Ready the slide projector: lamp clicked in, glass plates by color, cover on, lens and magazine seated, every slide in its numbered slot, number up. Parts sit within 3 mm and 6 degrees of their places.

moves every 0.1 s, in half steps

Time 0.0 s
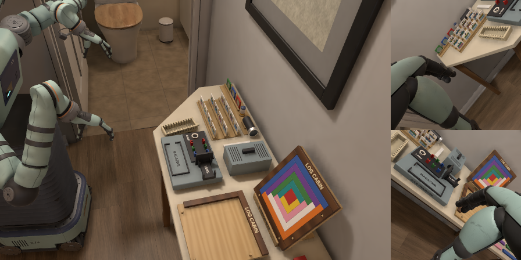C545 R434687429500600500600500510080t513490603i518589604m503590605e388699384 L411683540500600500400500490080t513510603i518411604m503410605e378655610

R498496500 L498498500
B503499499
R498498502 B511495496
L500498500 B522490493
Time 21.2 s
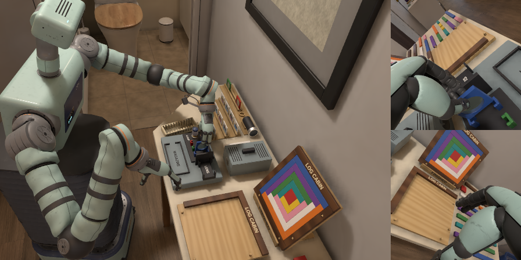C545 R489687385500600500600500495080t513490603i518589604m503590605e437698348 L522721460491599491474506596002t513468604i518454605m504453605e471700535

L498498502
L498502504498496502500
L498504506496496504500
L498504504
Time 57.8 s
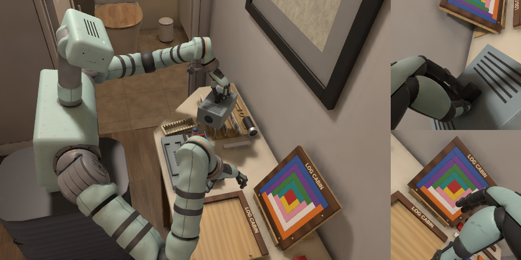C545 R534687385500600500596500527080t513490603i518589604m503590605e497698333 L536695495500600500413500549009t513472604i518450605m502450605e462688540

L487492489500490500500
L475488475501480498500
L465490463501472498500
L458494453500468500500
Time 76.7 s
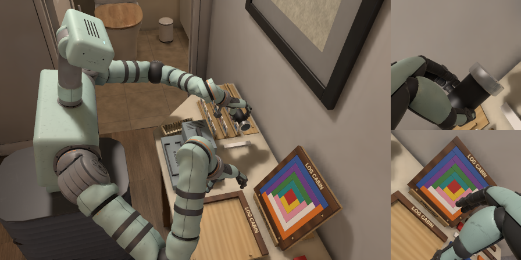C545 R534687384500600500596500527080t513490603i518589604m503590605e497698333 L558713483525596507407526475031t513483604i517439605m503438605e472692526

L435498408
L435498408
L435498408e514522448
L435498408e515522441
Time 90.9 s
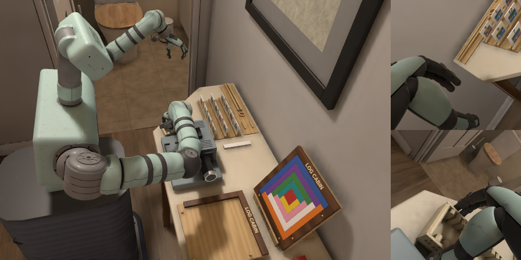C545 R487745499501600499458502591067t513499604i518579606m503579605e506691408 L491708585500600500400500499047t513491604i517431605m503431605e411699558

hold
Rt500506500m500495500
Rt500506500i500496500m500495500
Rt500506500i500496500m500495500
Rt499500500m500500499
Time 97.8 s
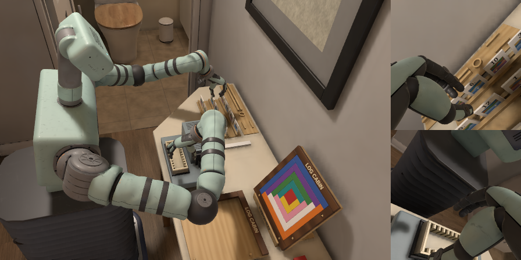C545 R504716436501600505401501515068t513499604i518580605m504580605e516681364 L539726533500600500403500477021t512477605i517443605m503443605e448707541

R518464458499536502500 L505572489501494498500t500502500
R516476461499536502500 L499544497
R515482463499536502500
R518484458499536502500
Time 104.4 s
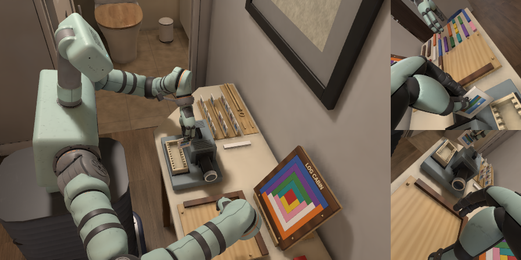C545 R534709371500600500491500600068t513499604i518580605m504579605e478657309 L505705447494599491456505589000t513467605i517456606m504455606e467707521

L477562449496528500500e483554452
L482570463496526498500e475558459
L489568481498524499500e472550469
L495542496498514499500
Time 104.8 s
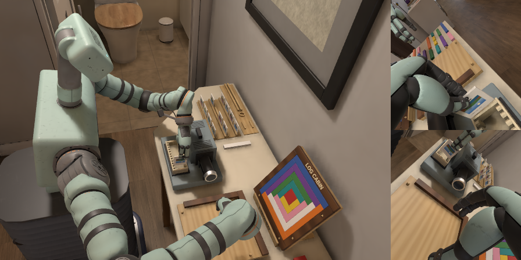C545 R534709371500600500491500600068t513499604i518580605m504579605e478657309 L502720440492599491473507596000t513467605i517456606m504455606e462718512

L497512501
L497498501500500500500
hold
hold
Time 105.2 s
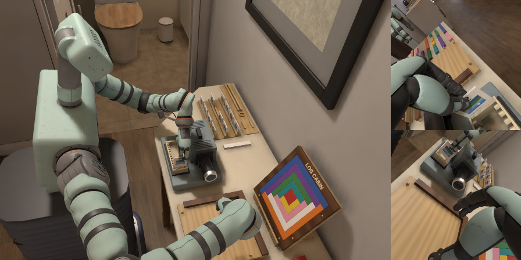C545 R534708371500600500491500600068t513499604i518580605m504579605e478657309 L502721440492599490474507596000t513467605i517456606m504455606e461719512

L497500501499498502500
L496502503500496504500
L498502504
L499504502
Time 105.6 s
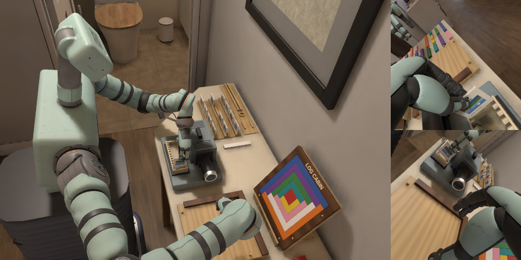C545 R534708371500600500491500600068t513499604i518580605m504579605e478657309 L502722440490599490472506596000t513467605i517456606m504455606e461720512

L502504501
L502502501
L499502502499500497500
L495506502501500494500
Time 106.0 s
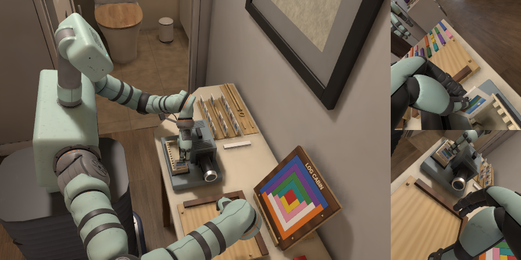C545 R534709371500600500491500600068t513499604i518580605m504579605e478657309 L503723440490599490472507596000t513467605i517456606m504455606e460720512

L489512499503500488500
L486516498505500485500
L489510499503500488500
hold
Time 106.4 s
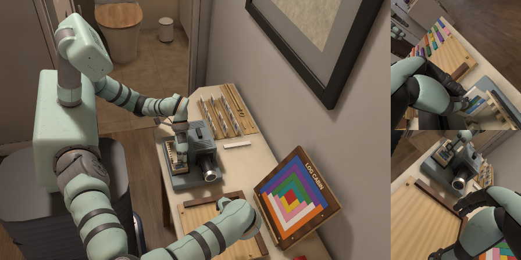C545 R534708371500600500491500600068t513499604i518580605m504579605e478657309 L501727440499600493472507596000t513467605i517456606m504455606e457724511

R497496501
hold
Lt501492498i500506498m500503499
Lt501497499i500502499m500501499
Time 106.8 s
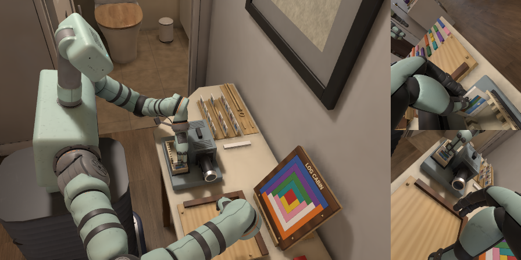C545 R534708371500600500491500600068t513499604i518580605m504579605e478657309 L501727440499600493472507596000t512467605i518456606m504455606e457724511

L497496501t500501500i500499500m500499500
hold
Lt500502500i500498500m500498500
L497496501t500502500i500498500m500497500
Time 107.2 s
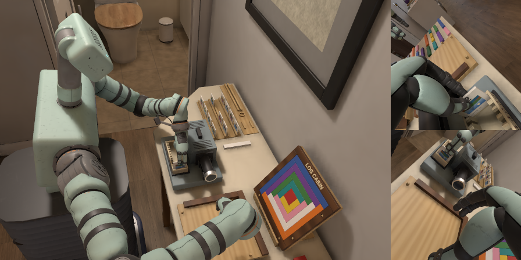C545 R534708371500600500491500600068t513499604i518580605m504579605e478657309 L501726440499600493472507596003t512469605i517454606m504453606e457724511

L497492501500498500500t500505500i499494500m500495500
L499472506500490500500t500509500i500489500m500490500
L503448512500480500500t500508499i500490499e519476511
L509442528500472500500i501494499e520470523
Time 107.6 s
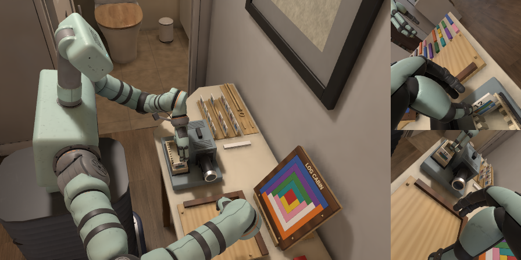C545 R534708371500600500491500600068t513499604i518580605m504579605e478657309 L502719442500600493462507592019t512476605i517444606m504444606e459721513

L514448544502468501500e514468535
L517464552502466501500e503476535
L519480553502466501500
L523494564502466501500
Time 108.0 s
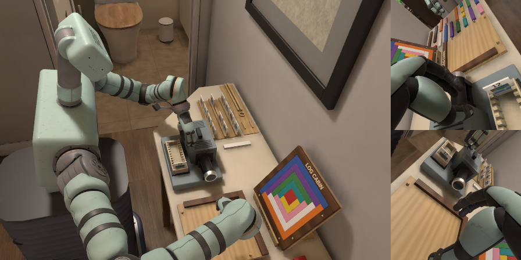C545 R534708371500600500491500600068t513499604i518580605m504579605e478657309 L506713451501600494442505582022t512478604i518443605m504443606e460715520

L528498577502464501500
L531498583502464501500e477498535
L530498585502464501500e477498529
L530496585502464501500e479494530
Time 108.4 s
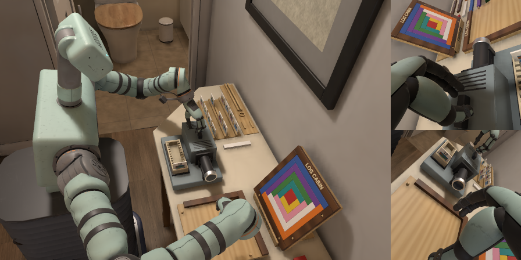C545 R534708371500600500491500600068t513499604i518580605m504579605e478657309 L514713471501600495420504560022t512478604i518443605m504443606e455714529

L531496583502466501500e483492527
L531498583502464501500e484492524
L530498585503464499500e485492522
L531498583503464499500e489492519
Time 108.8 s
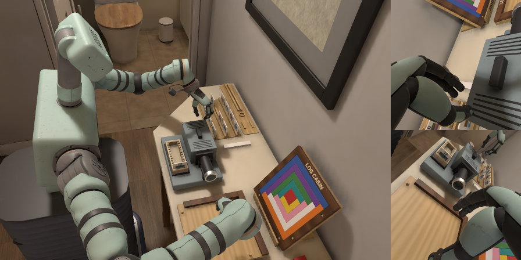C545 R534708371500600500491500600068t513499604i518580605m504579605e478657309 L521713490501600497407503537022t512478604i518443605m504443606e451713535

L529500578502464501500e493492514
L524502567502464501500e496494509
L518506555504466502500e496498503
L516514550504466502500
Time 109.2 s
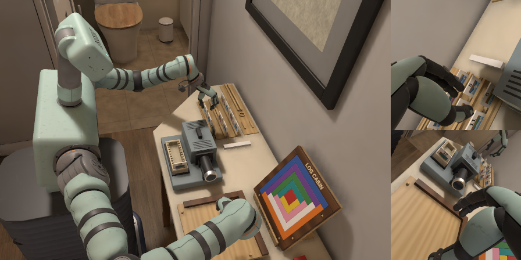C545 R534708371500600500491500600068t513499604i518580605m504579605e478657309 L527715504500600498401501511022t512478604i518443605m504443606e449711537

L517526548503464499500
L516546545503464499500
L514564540502466501500
L510570527502468501500
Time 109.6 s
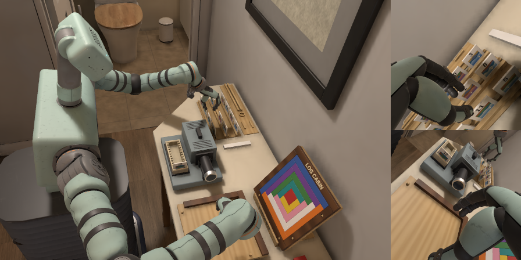C545 R534708371500600500491500600068t513499604i518580605m504579605e478657309 L530725512500600499401500487022t512478604i518443605m504443606e447715536

L503564512503474499500
L499538502503484499500
hold
hold
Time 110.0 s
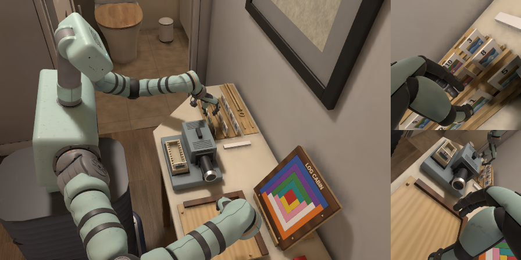C545 R534708371500600500491500600068t513499604i518580605m504579605e478657309 L531734514500600500403500474022t512478604i518443605m504443606e445719534

hold
L497506501t500495500i500504500m500506499
L497514501
L497514501i500504500
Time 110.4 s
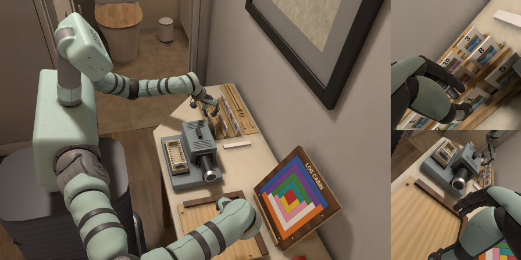C545 R534708371500600500491500600068t513499604i518580605m504579605e478657309 L531736514500600501403500474014t513474604i518446605m504447605e444719533

L497508501t500496500i500505500m500505500
L498502499i500505500m500504500
Lt500497500i500505500m500504500
L497498501t500497500i500505500m500505500
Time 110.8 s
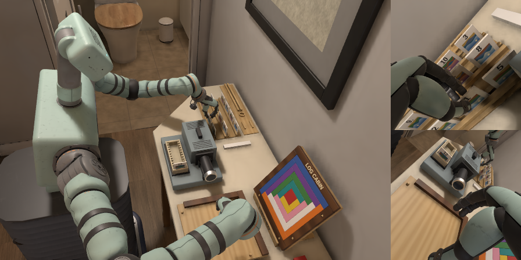C545 R534708371500600500491500600068t513499604i518580605m504579605e478657309 L531737514500600501403500474007t513471604i518451605m504452605e444720533

Lt500496500i500505500
Li500505500m500505500
L497492501t500496500i500505500m500504500
L497464501t500499499i500502499m500500499
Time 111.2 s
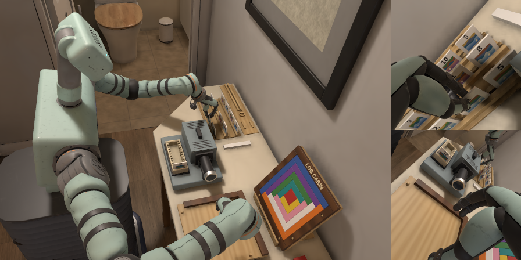C545 R534708371500600500491500600068t513499604i518580605m504579605e478657309 L531737514500600501403500474001t513469605i518456606m504456606e444720533

L498434499498502499500t501494498i499503498m500501499
L497414496498512499500t501492497i499505497m500501498
L494406493497524501500i499502498m500502499
L491408482497532501500t501490497i500503499m500504499
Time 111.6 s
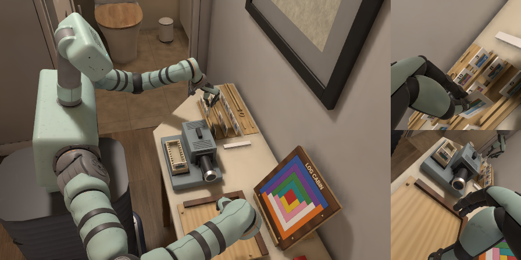C545 R534708371500600500491500600068t513499604i518580605m504579605e478657309 L531718512500600499401500487000t512469604i517458605m504455605e449713536

L483414470496534500500i500502499
L478432458496536500500
L475448450496536500500
L477464449496534500500e517492492
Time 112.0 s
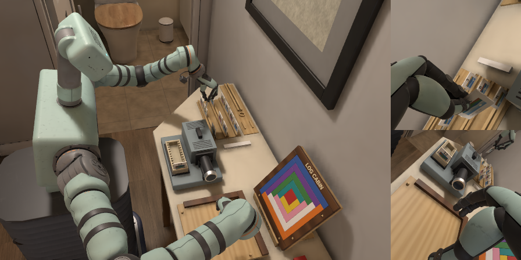C545 R534708371500600500491500600068t513499604i518580605m504579605e478657309 L526704503500600497401500513000t512469604i518458605m504456605e453706539

L478478452496536500500
L476486444496536500500
L469490434496536500500
L465494424496536500500e515508478
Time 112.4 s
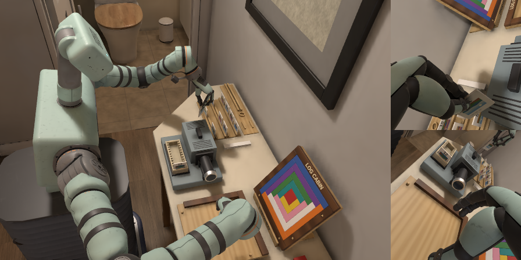C545 R534708371500600500491500600068t513499604i518580605m504579605e478657309 L521702489499600494408501540000t512469604i518458605m504456605e455705537

L462498416497536501500e518512471
L461498413497534501500e521510470
L461498413496536500500e522510468
L461498415496536500500e522510464
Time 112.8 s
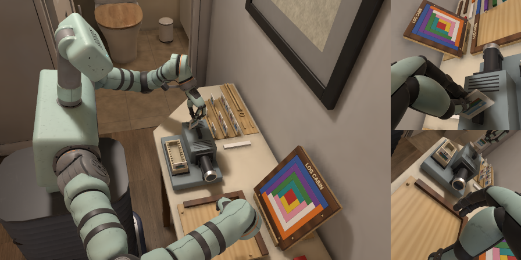C545 R534708371500600500491500600068t513499604i518580605m504579605e478657309 L513702470497600493422502563000t512469604i518458605m504456605e460707530

L462496418496536500500e523510460
L465498424496536500500e521512459
L469504434496534500500e517514459
L476510449496534500500e509518462
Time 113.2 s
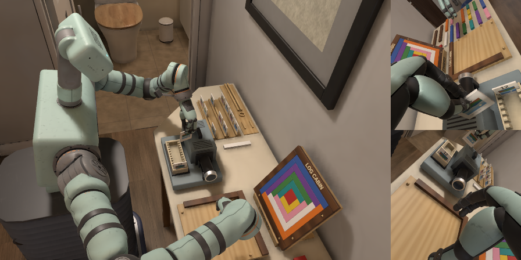C545 R534708371500600500491500600068t513499604i518580605m504579605e478657309 L506703455495600492439504579000t512469604i518458605m504456605e465709522

L479518455496536500500e503524461
L479542455496536500500e488540455
L478564457496534500500e475554450
L483570470496530500500e469554459
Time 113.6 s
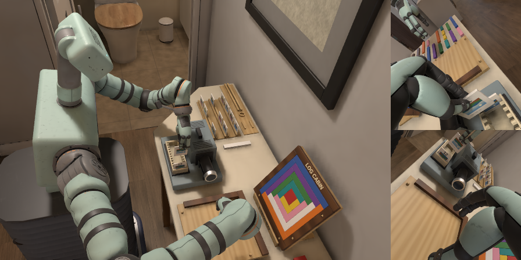C545 R534708371500600500491500600068t513499604i518580605m504579605e478657309 L502714444492599490465506594000t512469604i518458605m504456605e462718513

L491562487497524501500e472542471
L495536497498514499500
hold
L497498501
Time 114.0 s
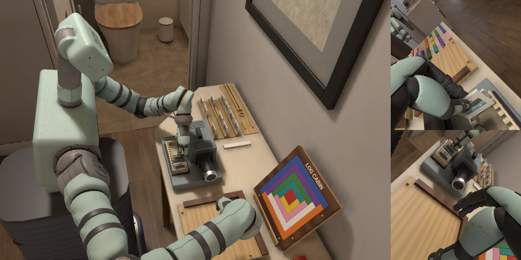C545 R534708371500600500491500600068t513499604i518580605m504579605e478657309 L501721443492599490474508596000t512469604i518458605m504456605e458724509

hold
L499496502502498501500
L501496498502486505500
L502498496500476509500
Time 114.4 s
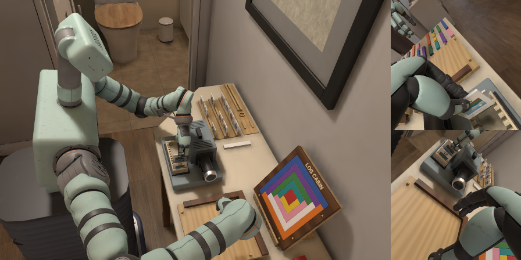C545 R534708371500600500491500600068t513499604i518580605m504579605e478657309 L501721442490599490467506594000t512469604i518458605m504456605e458723509

L499500497499482506500
L498502499
L497504501
L499504502
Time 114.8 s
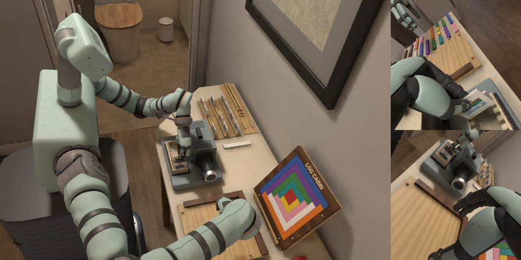C545 R534708371500600500491500600068t513499604i518580605m504579605e478657309 L502722442488599489462505592000t512469604i518458605m504456605e458724509

L501504503
L503502504
L499504502501500498500
L494506499501500494500
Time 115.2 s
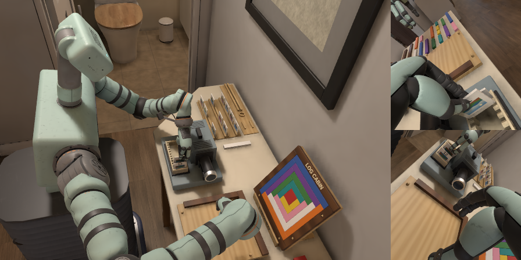C545 R534708371500600500491500600068t513499604i518580605m504579605e478657309 L502724442489599490462505592000t512469604i518458605m504456606e457725509

L489512499504500486500e480522486
L487516498505500485500
L491508500502500490500
L496500500
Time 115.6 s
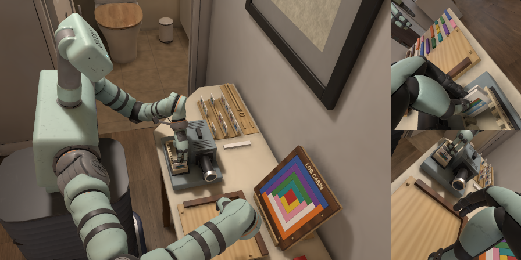C545 R534708371500600500491500600068t513499604i518580605m504579605e478657309 L501727442498600492462507592000t512469604i518458605m504456606e453729506

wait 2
Lt503491497m500504498
hold
Lt501495499i500501500m500502499
L497496501t499500500i500499500m501500500
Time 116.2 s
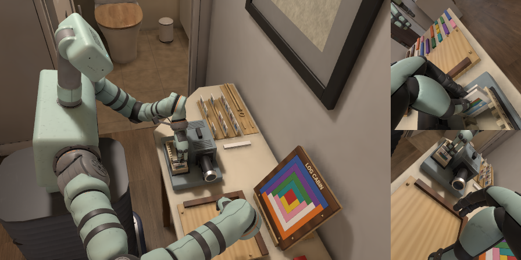C545 R534708371500600500491500600068t513499604i518580605m504579605e478657309 L501727442497600492462506592000t513469604i518458605m503456605e453729506

Lt499501500m500499500
Lt500502500i500499501m500498500
Lt500502500i500498501m500497500
L497496501t500503500i500497501m500497500
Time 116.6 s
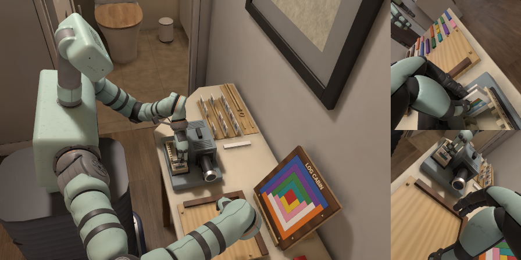C545 R534708371500600500491500600068t513499604i518580605m504579605e478657309 L501727442497600492462506592003t512471605i518456606m504454606e453729506

L500478504501494498500t500508500i500488500m500491500
L504450511501486498500t501508500i500484501m500490500
L511438523500478500500t501505500i500489499
L524444538502472501500i500495499e527464526
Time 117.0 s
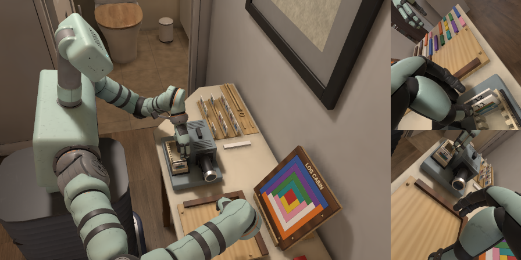C545 R534708371500600500491500600068t513499604i518580605m504579605e478657309 L502719444499600492453506588022t513478605i518443607m504445606e457724510

L533460551502470501500e517474526
L538480560502468501500e503484526
L544492570502466501500e496492527
L553496580502466501500e494492526
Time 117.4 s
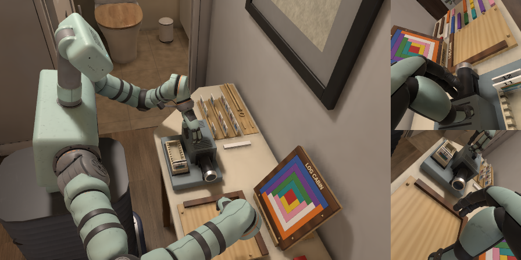C545 R534708371500600500491500600068t513499604i518580605m504579605e478657309 L511713457499600493433504574023t513479605i518443606m504443606e459719516

L557498585502466501500e496492522
L557498585503466499500e498490519
L557498585503466499500e499488515
L557496585503466499500e503486512
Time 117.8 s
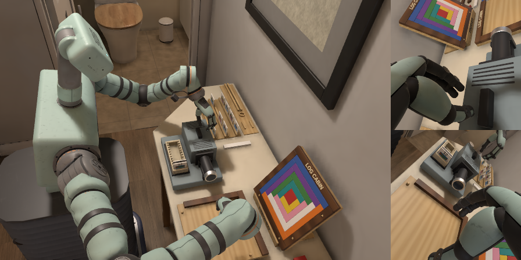C545 R534708371500600500491500600068t513499604i518580605m504579605e478657309 L523714473500600494418503558023t513479605i518443606m504443606e458717521

L556496586504466500500e508484511
L556498586504466500500
L557498585503466499500
L557498585503468499500
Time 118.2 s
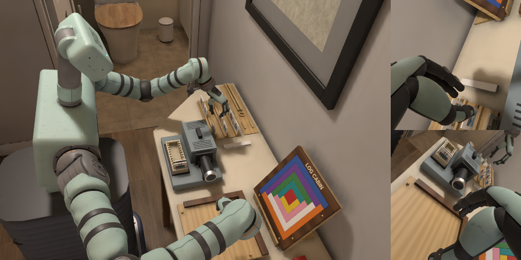C545 R534708371500600500491500600068t513499604i518580605m504579605e478657309 L538713494500600496405501532023t513479605i518443606m504443606e460713524

L553498580503466499500
L548500571504466500500
L540506561504466500500
L534514549503466499500
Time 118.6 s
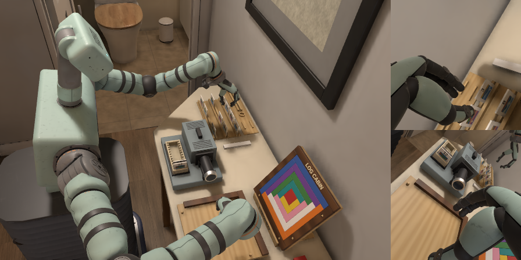C545 R534708371500600500491500600068t513499604i518580605m504579605e477657309 L549714510500600498400500507023t513479605i518443606m504443606e464708525

L530532545503466499500
L530558545504468500500
L525574536504472500500
L514576522503474499500
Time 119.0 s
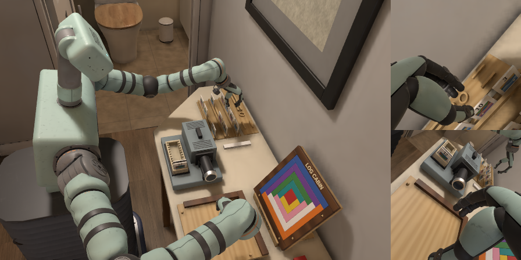C545 R534708371500600500491500600068t513499604i518580605m504579605e477657309 L556726520499600499401499483023t513479605i518443606m504443606e464708524

L503556508503480499500
L497526501
hold
hold
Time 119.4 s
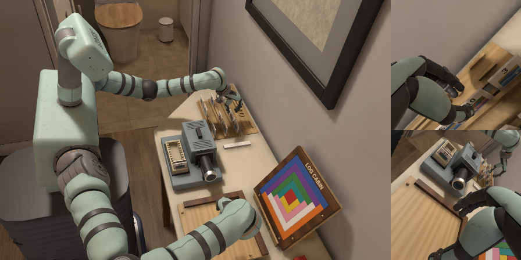C545 R534708371500600500491500600068t513499604i518580605m504579605e477657309 L556734521499600500403499474023t513479605i518443606m504443606e463711522

L498506499499500497500t500496500i500504500m500504500
L498514499t500494500i500506500m500506500
L497514501i500507500
L497508501t500495500i500507500m500506500
